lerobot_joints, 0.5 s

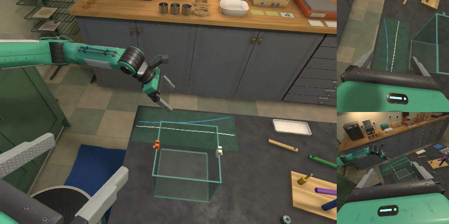R joints 59 52 -17 135 -97 74 19, 490 -173 1307, 61 69 -39, 76 -64 4, 110. L joints 53 40 -52 98 47 -68 -155, 727 208 974, 60 -22 -77, -35 -94 -1, 110. Torso joints 674. Camera 563 -312 1546, 19 61 -77, 96 -27 2
{"right_j1.pos": 58.8, "right_j2.pos": 51.9, "right_j3.pos": -17.4, "right_j4.pos": 134.6, "right_j5.pos": -97.5, "right_j6.pos": 74.5, "right_j7.pos": 18.9, "right_grip.pos": 100, "left_j1.pos": 52.9, "left_j2.pos": 40.2, "left_j3.pos": -51.9, "left_j4.pos": 97.8, "left_j5.pos": 46.6, "left_j6.pos": -67.7, "left_j7.pos": -154.8, "left_grip.pos": 100, "t1.pos": 673.7}

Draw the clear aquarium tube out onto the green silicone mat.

{"done": true}
